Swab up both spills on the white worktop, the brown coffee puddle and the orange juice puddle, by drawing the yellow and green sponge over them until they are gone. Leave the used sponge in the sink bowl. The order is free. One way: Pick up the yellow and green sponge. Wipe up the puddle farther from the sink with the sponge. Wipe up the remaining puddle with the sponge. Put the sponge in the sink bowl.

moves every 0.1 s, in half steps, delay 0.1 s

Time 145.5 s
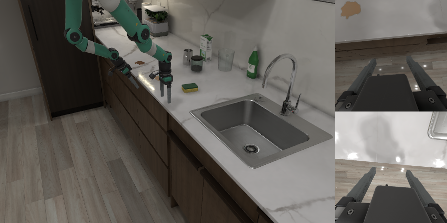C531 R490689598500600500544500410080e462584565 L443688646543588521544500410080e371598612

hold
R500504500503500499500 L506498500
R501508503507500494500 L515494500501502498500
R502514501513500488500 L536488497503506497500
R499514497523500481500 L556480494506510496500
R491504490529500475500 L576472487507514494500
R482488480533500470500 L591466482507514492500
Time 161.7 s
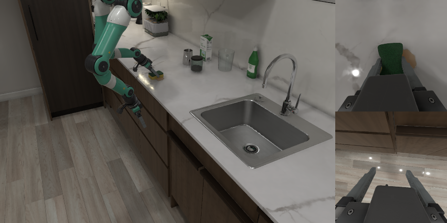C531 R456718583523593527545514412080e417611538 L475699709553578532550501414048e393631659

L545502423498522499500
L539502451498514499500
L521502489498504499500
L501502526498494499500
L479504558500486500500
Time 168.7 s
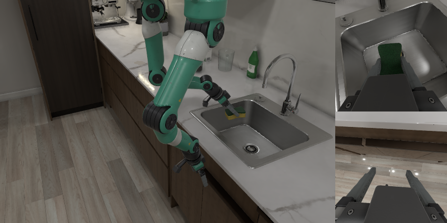C531 R528718471524593527545514412080e489611426 L585691562567574509513500401048e484633556

L565568549499484508500
L555574541499486508500
L544574535500488506500
L533566526498492506500
L521552517499494504500
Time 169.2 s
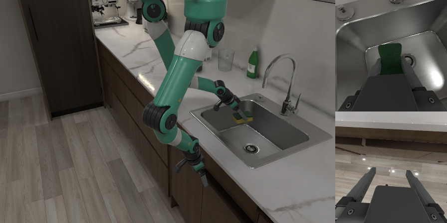C531 R528718471524593527545514412080e489611426 L598705572561578515524500403048e507628558

L510532508
hold
hold
hold
hold
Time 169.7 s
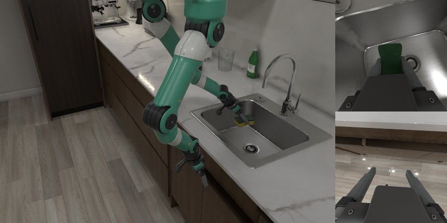C531 R528718471523593527545514412080e489611426 L601711574560579516527500404048e518623560

L500502500
R500508500e500508500 L500510500e502506501
R500522500e500522500 L500522500e502520501
R500540500e500538500 L500538500e500538500
R500554500e501552503 L500554500e512542503
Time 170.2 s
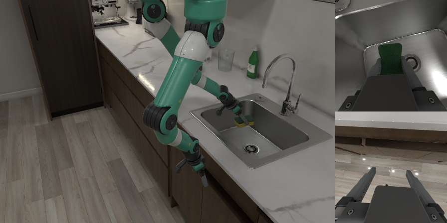C531 R528719471523593527545514412080e489613426 L601713574559579516527500404048e519623560

R500566500e504560506 L500566500e531534503
R500564500e503560503 L502564501e529536503
R500560500e501558503 L500560500e516544502
R500554500e500554500 L500554500e502552501
R500552500e500554500 L498554499e500554500
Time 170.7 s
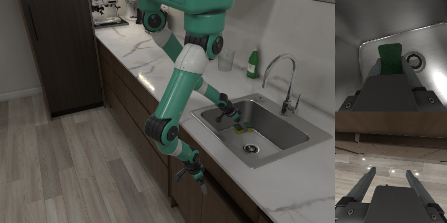C531 R528731471523593527545514412080e490624427 L601724574560579516527500404048e523631560

R500550500e499552497 L500552500e496556500
R502550501e499552497 L500552500e496558500
R500552500e499552497 L500552500e496558500
R500552500e500554500 L500554500e497556501
R500546500e497550497 L502546501e481566499
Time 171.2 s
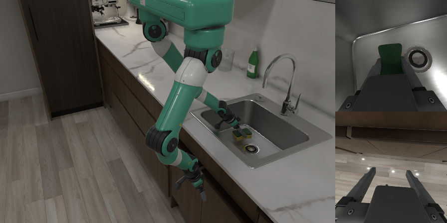C531 R528741471523593527545514412080e490634427 L601735574559579516527500404048e522643560

R500534500e496540494 L500534500e475562499
Le477542498
hold
hold
L498502499
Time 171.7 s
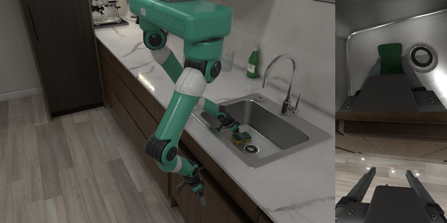C531 R528748471523593527545514412080e489641426 L601741574560579516527500404048e518653560

hold
hold
L500502500500500500532
hold
hold
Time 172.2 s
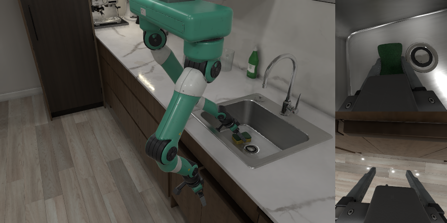C531 R528748471523593527545514412080e489641426 L601741574560579516527500404048e519652560

hold
hold
hold
L500492500
L500476500
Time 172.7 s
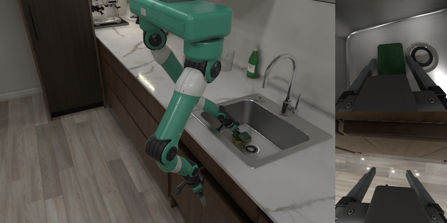C531 R528748471523593527545514412080e489641426 L601742574559579516527500404080e519652560

L500452500501500498500
L500426500501500496500
L500400500503500493500
L502378501503500486500
L502368501505500483500
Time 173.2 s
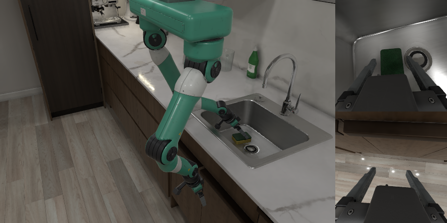C531 R528748471523593527545514412080e489641426 L601731574561578517527500404080e509657559

L504366500505500481500
L504378500505500481500
L504402501504500484500
L502434501503500488500
L502464501
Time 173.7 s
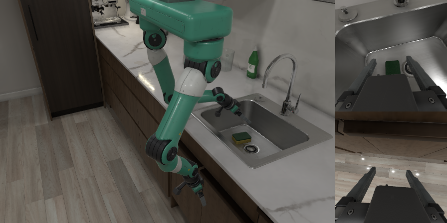C531 R528748471523593527545514412080e489641426 L602706574569569519527500404080e498661557

hold
hold
hold
hold
hold
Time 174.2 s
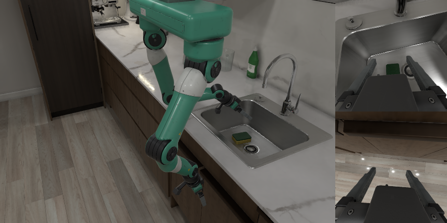C531 R528748471523593527545514412080e489641426 L602702575571567520527500404080e497661557

hold
hold
hold
hold
hold
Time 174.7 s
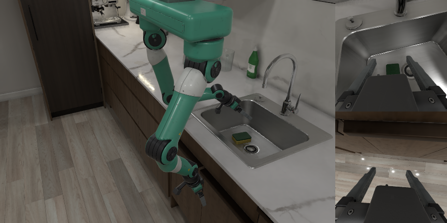C531 R528748471523593527545514412080e489641426 L602702575571567520527500404080e497661557

hold
hold
hold
hold
hold
